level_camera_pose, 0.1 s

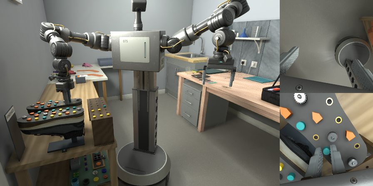R -415 370 889, 0 100 0, 8 0 100, 17. L 373 241 792, 0 100 0, -95 0 33, 110. Base. Camera 569, 0 34 94, 100 1 0
R396592472500600500508500600017 L593560448500600500405500533110 B500500500

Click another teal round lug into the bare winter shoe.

R396591472500600500508500600027
